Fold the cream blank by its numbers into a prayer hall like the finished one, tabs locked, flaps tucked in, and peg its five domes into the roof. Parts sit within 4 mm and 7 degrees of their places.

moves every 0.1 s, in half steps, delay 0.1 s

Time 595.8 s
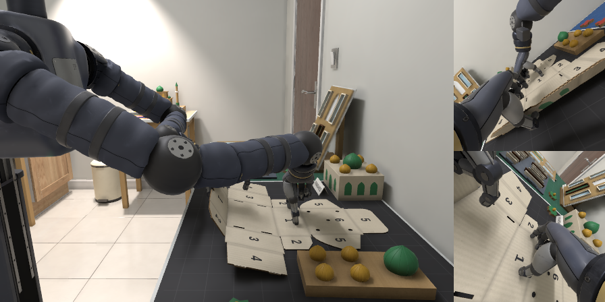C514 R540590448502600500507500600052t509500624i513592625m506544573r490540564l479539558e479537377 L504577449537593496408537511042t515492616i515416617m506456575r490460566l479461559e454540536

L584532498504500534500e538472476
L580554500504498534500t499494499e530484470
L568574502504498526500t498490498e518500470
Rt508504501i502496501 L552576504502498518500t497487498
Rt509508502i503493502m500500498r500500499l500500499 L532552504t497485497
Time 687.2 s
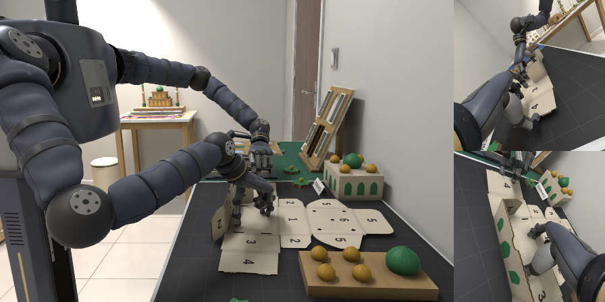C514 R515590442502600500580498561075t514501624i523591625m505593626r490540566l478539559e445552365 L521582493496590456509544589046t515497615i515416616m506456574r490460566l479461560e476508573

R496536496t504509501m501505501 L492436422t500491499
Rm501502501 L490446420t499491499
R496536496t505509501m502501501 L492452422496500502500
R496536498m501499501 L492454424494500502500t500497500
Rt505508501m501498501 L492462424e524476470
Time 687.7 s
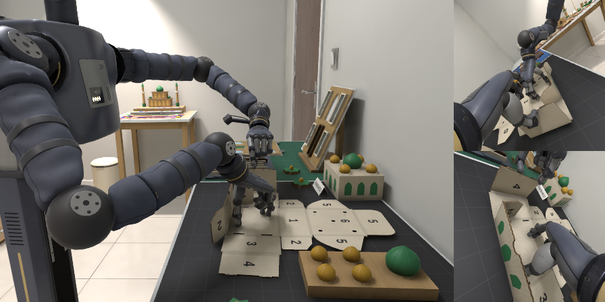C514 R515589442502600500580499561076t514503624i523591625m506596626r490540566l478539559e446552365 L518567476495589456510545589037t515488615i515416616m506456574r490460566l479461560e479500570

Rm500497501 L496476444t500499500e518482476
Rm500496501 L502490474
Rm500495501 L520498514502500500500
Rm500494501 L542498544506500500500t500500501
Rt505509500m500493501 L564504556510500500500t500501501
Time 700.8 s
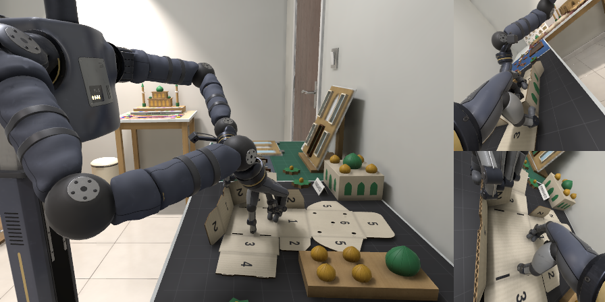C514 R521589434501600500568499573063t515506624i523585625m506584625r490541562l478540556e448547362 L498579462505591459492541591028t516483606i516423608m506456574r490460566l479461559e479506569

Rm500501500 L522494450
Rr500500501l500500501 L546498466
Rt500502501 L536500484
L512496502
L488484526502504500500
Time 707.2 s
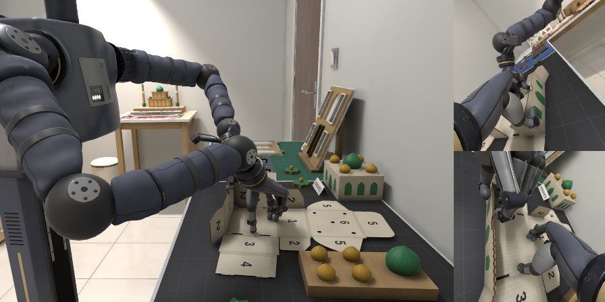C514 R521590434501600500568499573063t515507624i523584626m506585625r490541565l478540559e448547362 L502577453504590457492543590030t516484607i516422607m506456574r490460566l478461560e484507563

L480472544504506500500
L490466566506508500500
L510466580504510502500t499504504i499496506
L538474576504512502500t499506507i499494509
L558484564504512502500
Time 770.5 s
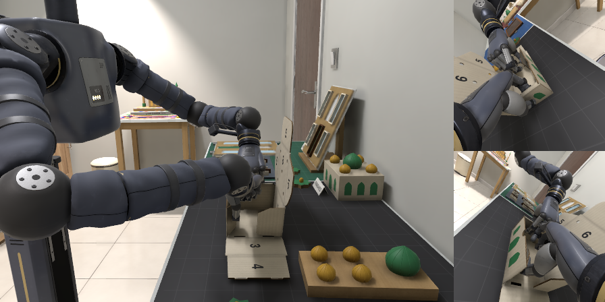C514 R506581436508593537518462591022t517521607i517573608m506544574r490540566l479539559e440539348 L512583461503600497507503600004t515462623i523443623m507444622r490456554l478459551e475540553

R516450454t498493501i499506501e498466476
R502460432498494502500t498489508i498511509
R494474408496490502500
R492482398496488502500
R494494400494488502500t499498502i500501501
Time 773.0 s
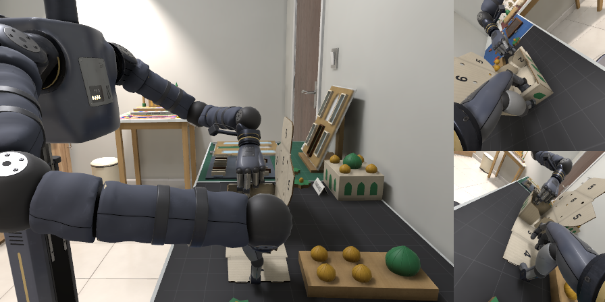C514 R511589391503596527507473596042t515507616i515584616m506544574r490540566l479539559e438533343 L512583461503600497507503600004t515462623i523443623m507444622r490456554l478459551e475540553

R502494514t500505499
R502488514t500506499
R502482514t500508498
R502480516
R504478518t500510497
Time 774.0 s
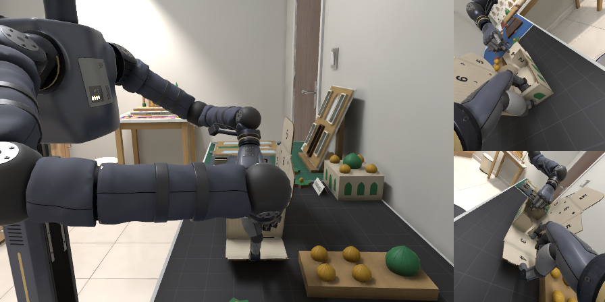C514 R511579394502597526507474596041t515507615i515584616m506544574r490540566l479539559e438530340 L512583461503600497507503600004t515462623i523443623m507444622r490456555l478459551e475540553

R504486532t500510497
R502484512
R502494480508500500500t500502501
R504518450516500498500t500496503
R502550442522500500500t500493503
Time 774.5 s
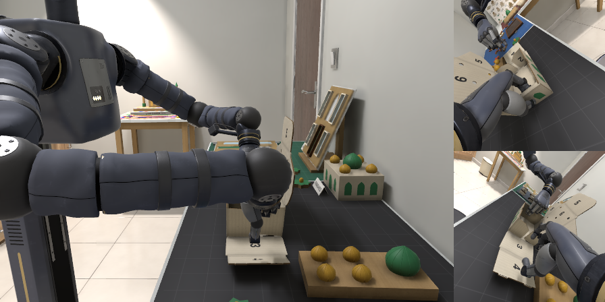C514 R511574395503596529506471595032t515517613i515584616m506544574r490540566l479539559e438528340 L512583461503600497507503600003t515462623i523443623m507444622r490456554l478459551e475540553

R502570460524500500500t500493502
R502560494520500500500 L498530504
R504518534512500500500e504516512
R506476556506500500500e502496500
R506446560
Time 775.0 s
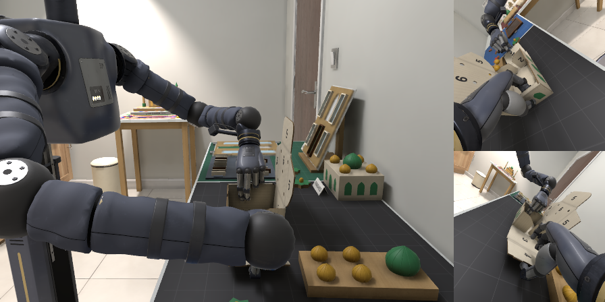C514 R511584394503589545506455589039t515509615i515584616m506544574r490540566l479539559e437536344 L512583461503600497507503600004t515462623i523443623m507444622r490456554l478459551e475540553

R506438558 L498530504
R506436560t500501500
R506442564502500500500
R506448570504500500500t500502500
R506456576
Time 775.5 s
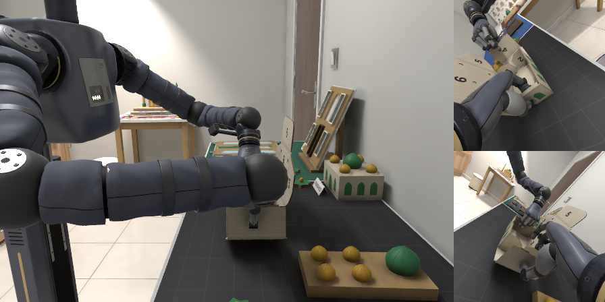C514 R512568410503589545506454589040t515509615i515584616m506544574r490540566l479539559e438532342 L512583461503600497507503600004t515462623i523443623m507444622r490457554l478459551e475540553

R506464580e526498514
R506476582t500501500e530498518
R506492584e532506524
R506502572502500500500e526510524
R506504538
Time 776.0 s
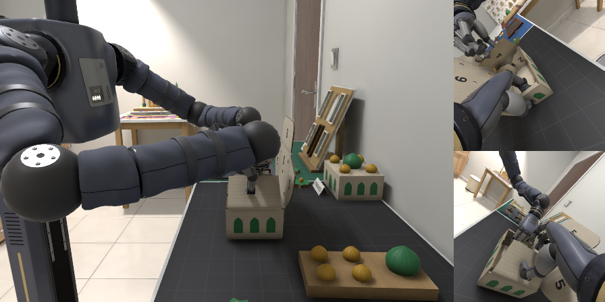C514 R512561432503589546505454588039t515510615i515584616m506544574r490540566l479539559e445532347 L512583461503600497507503600004t515462623i523443623m507444622r490456554l478459551e475540553

R504504510
R504504498
R504500484500500500500
R504490448496500502500
R500488416492500502500
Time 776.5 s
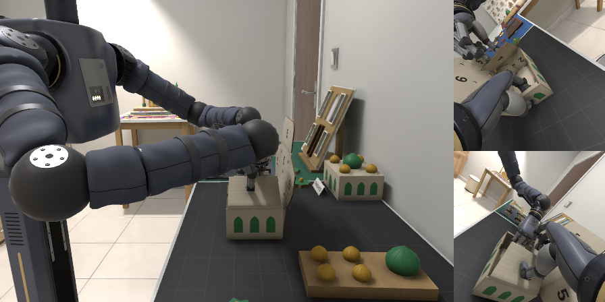C514 R512560432503589546505454588039t515510615i515584616m506544574r490540566l479539559e447533348 L512583461503600497507503600004t515462623i523443623m507444622r490456554l478459551e475540553

R498496402492498500500
R496506400492496502500e470474468
R494512400492496502500t500499500
R492512402492498502500
R490510402492496502500
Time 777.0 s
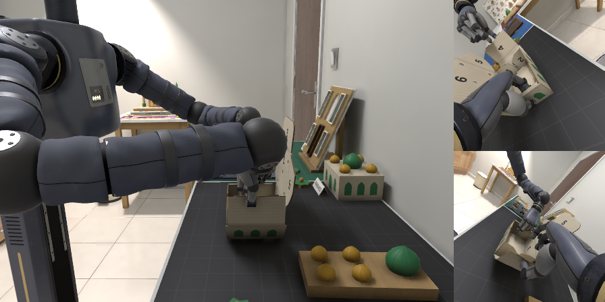C514 R510560409502592540504460592039t515510615i515584616m506544574r490540566l479539559e439527340 L512583461503600497507503600004t515462623i523443623m507444622r490456554l478459551e475540553

R492508406492496500500
R498506422492498500500
R500504434492500502500
R502500440492500502500e496480490
R504500450494500502500
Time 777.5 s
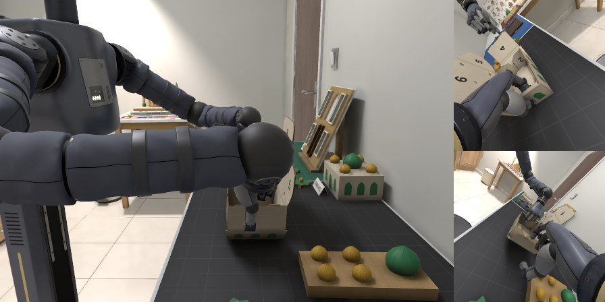C514 R508561385501594533503467594040t515509615i515584616m506544574r490540566l479539559e434523336 L512583461503600497507503600004t515462623i523443623m507444622r490456554l478459551e475540553

R504502472
hold
hold
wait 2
Ri500501500
Rt501497503i501505504m500500508
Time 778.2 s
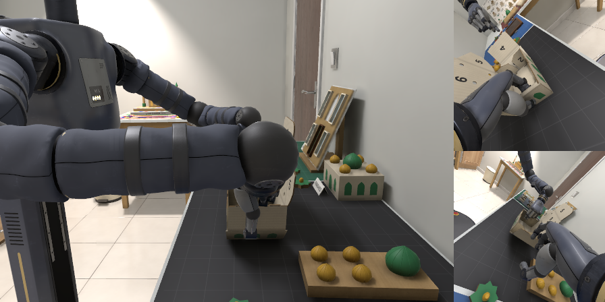C514 R508561379501595531503469595040t515509615i515584616m506544574r490540566l479539559e434521335 L512583461503600497507503600004t515462623i523443623m507444622r490456554l478459551e475540553

Rt502490507i504513508m499508528
Rt501484508i506517507m499534546
Rt499484504i507512504m500556540
Rt502489501i505504501m501551520
Rt499495499i503503499m501530503
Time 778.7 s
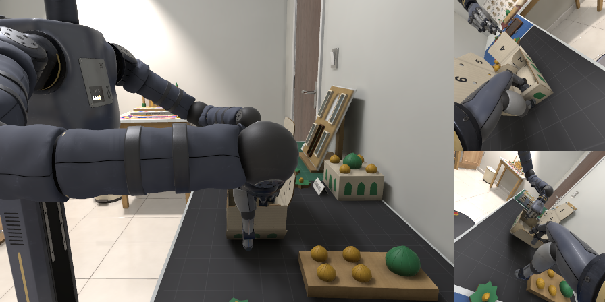C514 R508561380501595531503469595081t516493624i521603625m505575622r490540566l479539559e434521335 L512583461503600497507503600004t516462623i523443623m507444622r490456554l478459551e475540553

Ri501503499m501512499
hold
hold
hold
hold
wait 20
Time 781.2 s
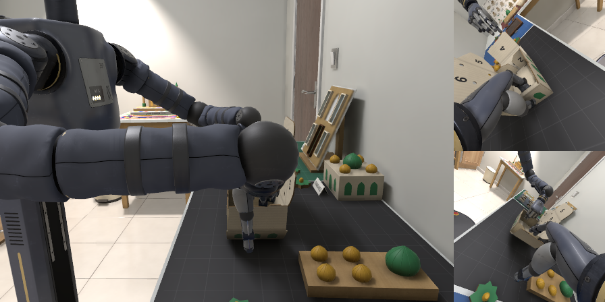C514 R508561380501595531503469595096t515488623i524606624m506606625r490540566l479539559e434521335 L512583461503600497507503600004t516462623i523443623m507444622r490456554l478459551e475540553

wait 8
R506518490498498500500i500499500
R508532482496498500500
R508540492494498500500
R506540510494500500500
R504542518494500500500
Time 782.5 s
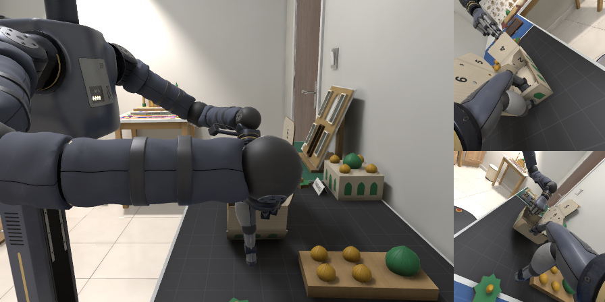C514 R509567378501596528501472596096t515488623i524605624m506606625r490540566l479539559e435522336 L512583461503600497507503600004t516462623i523443623m507444622r490456554l478459551e475540553

R504538520
R504522522498500502500
R504504524t500502501i500498501m500498500
R506496534504500500500
R506494544510500500500t500503501i500497501m500496500
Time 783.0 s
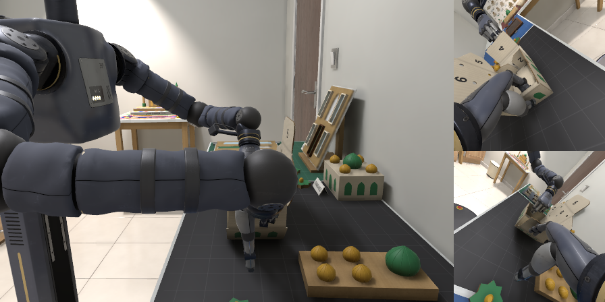C514 R509572384500597526502474597096t515489623i524604624m506605625r490540566l479539559e435525337 L512583461503600497507503600004t516462623i523443623m507444622r490456554l478459551e475540553

R504496550512500500500
R504496550512500500500t500504501i500497501m500497501e504506506
R504496550512500500500t500507502i500497501m500497501r500500499
R506496552514500500500t500504500i500496500m500497500r499500500
R506498554516500500500t500507501i500498500m500497500r500500499
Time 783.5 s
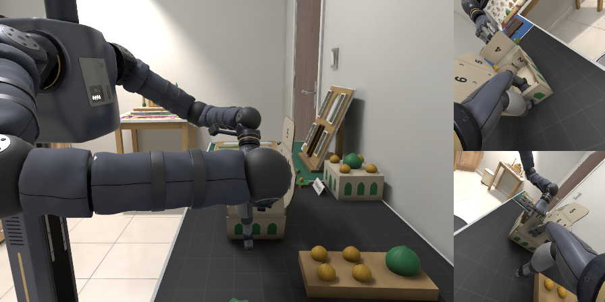C514 R509570397501593536502464593089t515495625i523600626m506600626r490540566l479539559e437528339 L512583461503600497507503600004t516462623i523443623m507444622r490456554l478459551e475540553

R506498556514500500500t500515502i500494501m500493500r500500497l500500498
R504500554512500500500t501528500i499487501m500486499l501500497
R504504552510500500500t501529498i499486501m500485499r500500497
R504508550510500500500t502529494i499485499m500485498r500500497l501501498
R506508548510500500500t499487499i501499498m500499501r500500502l500500502e510516514
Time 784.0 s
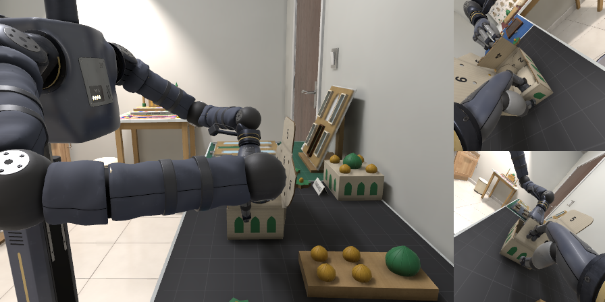C514 R509569412501588547501453588042t516526625i523583627m506584625r490540562l479539557e438533343 L512583461503600497507503600004t516462623i523443623m507444622r490456554l478459551e475540553

R506510536508500500500t499474501i502510498m500508501r500500502l500499502
R506512524t499485501i502503499m500498501l500499503
R504514514502502502500t500491499i501507499m500503500r500500502
R504514512504502502500t500499499i500499500m500501500
R504514514504500500500
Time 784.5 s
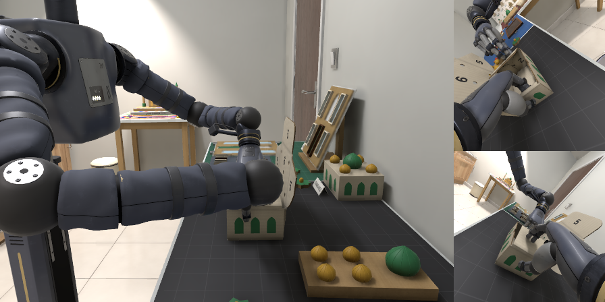C514 R509571420501586552502448586058t515510624i524586625m506582625r490540565l479539559e440536346 L512583461503600497507503600004t516462623i523443623m507444622r490456555l478459551e475540553

R504514516t500503500i499495500m500499500
R504514514494500500500t500507500m500497500
R504514512484500502500t501515499i499494500m500494500r500501498l500501498
R504512512478500502500t502526495i499488499m500488498r500500497l501500497
R504512512478500500500t502528493i499486498m500486497l501500497
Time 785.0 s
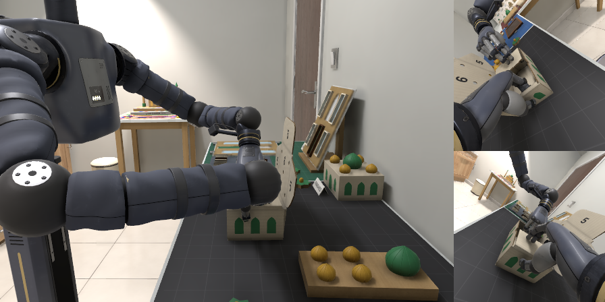C514 R509574423501588547502453588045t516520624i523579625m506580625r490540564l479539558e441537347 L512583461503600497507503600004t516462623i523443623m507444622r490456555l478459551e475540553

R504512510478500500500t501516497i500493500m500491499r500500497l501500497
R504514514476500502500t500508500i500499501m500498501r500500497
R504516516474500502500t500502501i501504501m500503502l500500498
R502516514474500502500r500501497l500501498
R502520510478498502500i500502500e520482504
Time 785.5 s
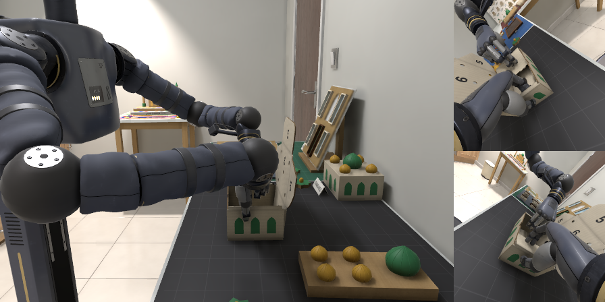C514 R510577423501597526502474597035t516522624i523573625m506573624r491540560l479539554e445533347 L512583461503600497507503600004t516462623i523443623m507444622r490456555l478459551e475540553

R502518506480498502500t500508499
R502516504480500502500t500513497i500495499m500495499r499501500l500501500
R502516502480500500500t500513497i500494499m500494499r499501501l500500501
R504512500486500500500t501513498m500494499
R504510500492500502500t501513498i500496500m500495499r500500501
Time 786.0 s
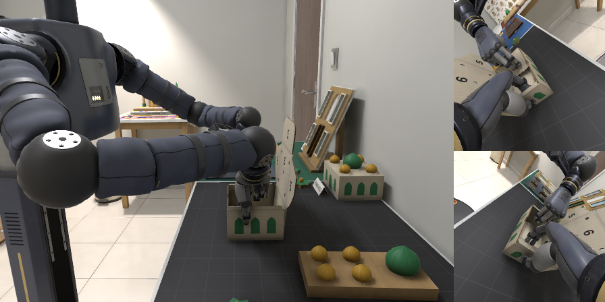C514 R509580423501600507502493600029t515526623i523570624m506571624r490541559l479541554e450528348 L512583461503600497507503600004t516462623i523443623m507444622r490456555l478459551e475540553

R504508498t501513497i500496500m500495499r500500501
R502508498498500502500t501514497i499494500m500494499
R502508498t501515496i499493499m500494499
R502506498498500500500t502515496i499493498m500494498
R502508498t502516495i500493498m499493498
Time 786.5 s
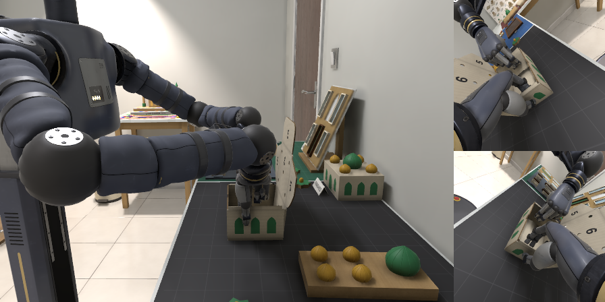C514 R510580422500600504502496600019t515532623i523566625m506566624r490541560l479540554e451528348 L512583461503600497507503600004t516462623i523443623m507444622r490456555l478459551e475540553

R502508500498498502500t502516495i499492498m499492498r500500499
Rt502517495i499492498m499491498
Rt502518494i499491497m500491497
Rt503520493i499490497m500490496
Rt503520493l500500499
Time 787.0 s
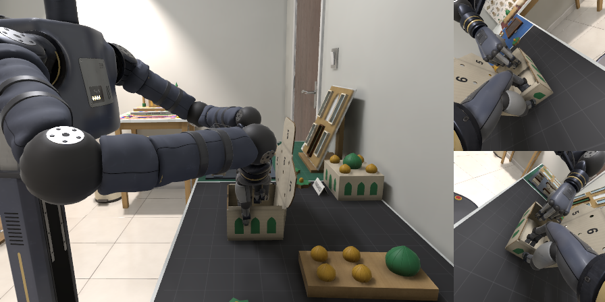C514 R509580421500600503502497600016t515534623i523564624m506565625r490541559l479540554e451527348 L512583461503600497507503600004t516462623i523443623m507444622r490456555l478459551e475540553

Rt503521492i499490497m500489496r500501499
Rt503522492
R502506500500500500500t503523491i499489497m499488495l500501499
hold
Rt503525490i498488496m499487494r500500499
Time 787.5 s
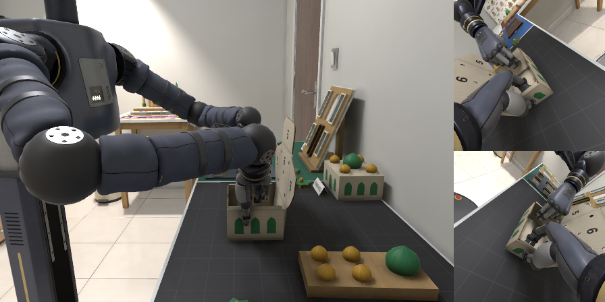C514 R509580421501600502502497600014t516534623i523564625m506564625r490542559l478541553e451527348 L512583461503600497507503600004t516462623i523443623m507444622r490456555l478459551e475540553

hold
Rt504526489i498487496m499486494
Rt504527488i499486495m499486493
hold
Rt504529487i499486495m500485493r500501499l501500499
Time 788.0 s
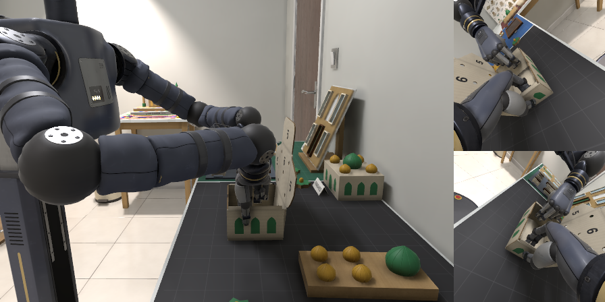C514 R509580421501600502502498600013t515535623i523563625m505564624r490542558l478541552e451527348 L512583461503600497507503600004t516462623i523443623m507444622r490456555l478459551e475540553

hold
R504508504496500502500t504530485i498485494
R502508504488500502500t504531484i498484494m499484492r499500499
R502510506480500502500
R502510508478500502500
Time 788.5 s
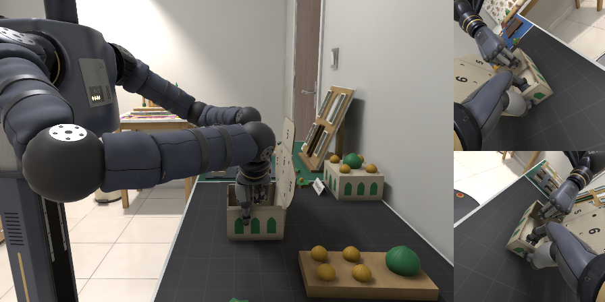C514 R509581421501600497502503600011t515536622i523563624m506563624r490543557l479541551e452527349 L512583461503600497507503600004t516462623i523443623m507444622r490456555l478459551e475540553

R504508508484500502500
R504508506492500502500
hold
hold
R502506502508500500500
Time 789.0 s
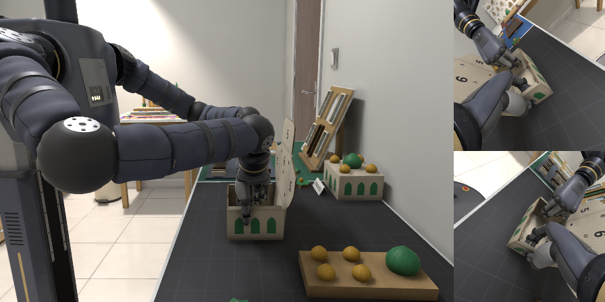C514 R509581421500599487502513599010t515536622i523561624m505562623r489543557l479541551e455525351 L512583461503600497507503600004t516462623i523443623m507444622r490456555l478459551e475540553

R502504500522500500500
R502504498534500500500
R502502498540500500500
R504500500532500500500t505529486l500501499
hold
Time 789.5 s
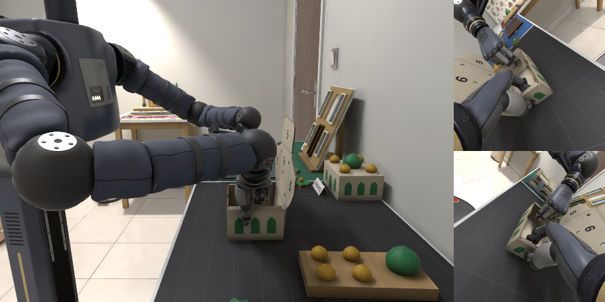C514 R509581420501599511502489599009t515538621i523562624m505562623r489543557l479541551e449529347 L512583461503600497507503600004t516462623i523443623m507444622r490456555l478459551e475540553

R504502506502500500500
R502504508492500500500
R502504510488500502500
R504504510486498502500
R504504510488498502500
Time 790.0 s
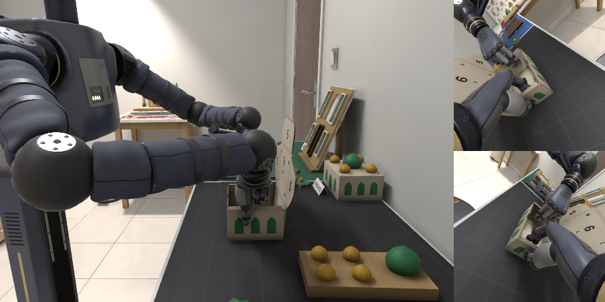C514 R509581420500600507502493600009t515537622i524561624m505561623r489543556l478542551e449529347 L512583461503600497507503600004t516462623i523443623m507444622r490456555l478459551e475540553

Re510490502
hold
R502504506500500500500
hold
hold
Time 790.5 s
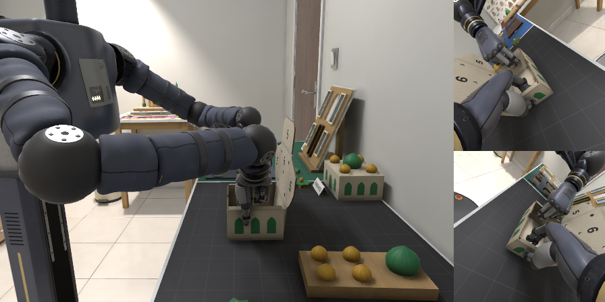C514 R509581421501600502502498600009t516537622i523561624m505561623r489543556l478542551e451527348 L512583461503600497507503600004t516462623i523443623m507444622r490456555l478459551e475540553

R504506506492500502500
R504506508484500502500
R502508510480500500500
R502508510480500500500
R504508508486500502500t504529486m501489495
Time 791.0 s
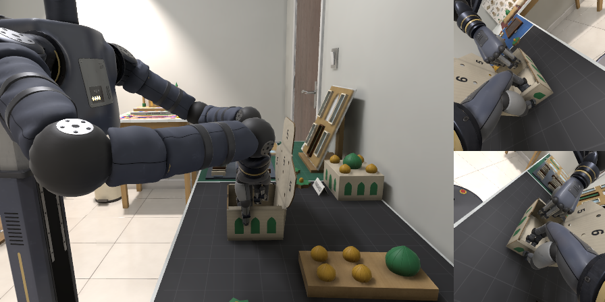C514 R509581421501600491502509600008t516536622i523560623m505560622r489543556l478542551e453525349 L512583461503600497507503600004t516462623i523443623m507444622r490456555l478459551e475540553

hold
R502508504
R502508504504500500500
R502506502516500502500
R502504500530500502500
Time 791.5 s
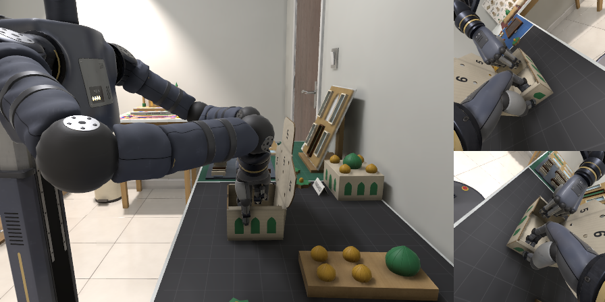C514 R510581421501599489502511599008t516536622i523559623m507560622r489543556l478542551e455525350 L512583461503600497507503600004t516462623i523443623m507444622r490456555l478459551e475540553

R502502498538500500500
R502502498536500500500
R502502502524500500500
hold
R502502508496498502500
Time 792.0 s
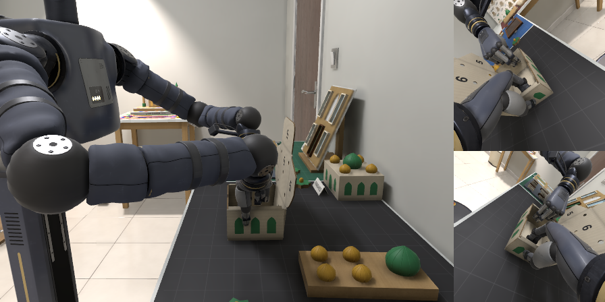C514 R510581420501599514502486599007t516538622i523560624m507560623r489543556l478542551e448530347 L512583461503600497507503600004t516462623i523443623m507444622r490456555l478459551e475540553

R502504510488498502500
R502504510486500502500
R502504510486500500500
hold
hold
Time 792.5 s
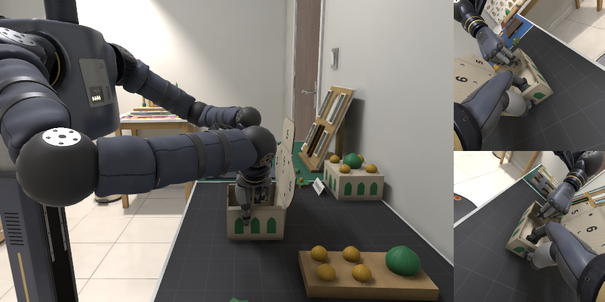C514 R510581420501600503502497600007t516538622i523560624m507560623r489543556l478542551e450528348 L512583461503600497507503600004t516462623i523443623m507444622r490456555l478459551e475540553

R502504506500500502500
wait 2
R502506508492500500500
R502506510484500502500
R502508510480498502500
R502508510480498502500
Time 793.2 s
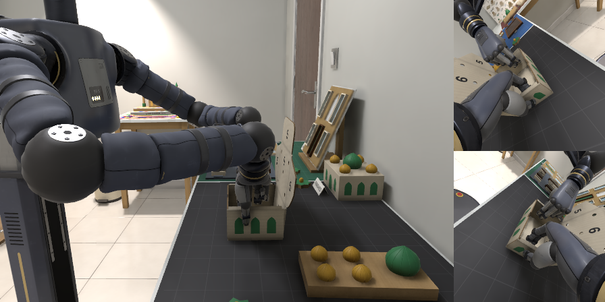C514 R510581420501600496502504600007t516538622i523559623m507560623r489543556l478542551e452526349 L512583461503600497507503600004t516462623i523443623m507444622r490456555l478459551e475540553

R502508508486500502500e516488510
hold
hold
R502508506504500500500
R502506504516498500500
